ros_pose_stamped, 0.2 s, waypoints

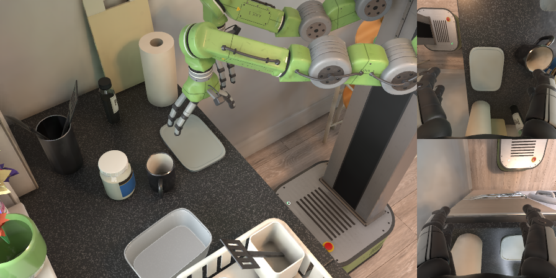R 389 -366 93, 0 0 -100, 0 100 0, 126, tips 18 -74 147, 18 74 147, -18 74 147, -18 -74 147. L 579 -151 177, 0 0 -100, 100 0 0, 126, tips 18 87 139, 18 -87 138, -18 -87 138, -18 87 139. Camera 1007 531 1056, -35 -53 -77, -83 55 0
right_pose: {position: {x: 0.3889, y: -0.3655, z: 0.0926}, orientation: {x: 0.000, y: -1.000, z: -0.001, w: 0.001}}
right_gripper: {position: 0.1261}
right_thumb: {thumb_x: 0.0184, thumb_y: -0.0739, thumb_z: 0.1466}
right_index: {index_x: 0.0184, index_y: 0.0737, index_z: 0.1467}
right_middle: {middle_x: -0.0184, middle_y: 0.0737, middle_z: 0.1467}
right_ring: {ring_x: -0.0184, ring_y: -0.0737, ring_z: 0.1470}
left_pose: {position: {x: 0.5792, y: -0.1506, z: 0.1771}, orientation: {x: -0.707, y: -0.707, z: -0.001, w: 0.001}}
left_gripper: {position: 0.1261}
left_thumb: {thumb_x: 0.0184, thumb_y: 0.0874, thumb_z: 0.1387}
left_index: {index_x: 0.0184, index_y: -0.0871, index_z: 0.1383}
left_middle: {middle_x: -0.0184, middle_y: -0.0871, middle_z: 0.1383}
left_ring: {ring_x: -0.0184, ring_y: 0.0871, ring_z: 0.1386}

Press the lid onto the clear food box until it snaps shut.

right_pose: {position: {x: 0.3890, y: -0.3651, z: 0.0527}, orientation: {x: 0.000, y: -1.000, z: 0.000, w: 0.000}}
right_thumb: {thumb_x: 0.0184, thumb_y: -0.0738, thumb_z: 0.1467}
right_index: {index_x: 0.0184, index_y: 0.0736, index_z: 0.1467}
right_middle: {middle_x: -0.0184, middle_y: 0.0736, middle_z: 0.1467}
right_ring: {ring_x: -0.0184, ring_y: -0.0741, ring_z: 0.1468}
left_pose: {position: {x: 0.5791, y: -0.1511, z: 0.1375}, orientation: {x: -0.709, y: -0.705, z: 0.000, w: -0.001}}
left_thumb: {thumb_x: 0.0184, thumb_y: 0.0874, thumb_z: 0.1379}
left_index: {index_x: 0.0184, index_y: -0.0864, index_z: 0.1381}
left_middle: {middle_x: -0.0184, middle_y: -0.0864, middle_z: 0.1381}
left_ring: {ring_x: -0.0184, ring_y: 0.0876, ring_z: 0.1383}
